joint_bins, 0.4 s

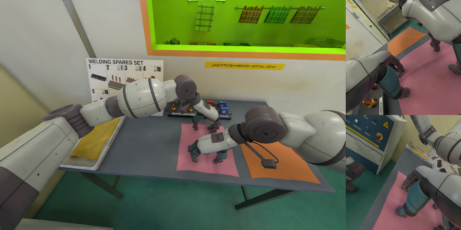R joints 104 66 -84 138 87 -52 -18, 464 -105 20, 1 1 -100, 6 100 1, 60, tips 21 11 153, 30 91 155, 6 92 154. L joints 99 28 -72 106 83 -66 -21, 625 -118 20, 1 0 -100, 5 100 0, 52, tips 21 -23 153, 30 -101 155, 6 -90 155. Torso joints 333. Base. Head 5 45. Camera 244 7 485, 71 6 -71, 9 -100 0

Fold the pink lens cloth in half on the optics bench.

128 125 128 128 126 127 132 110 128 128 128 128 124 128 128 123 128 128 130 129 129 129 128 127 90 128 126 128 128 129 128 128 132 128 128 128 128 128 128 128
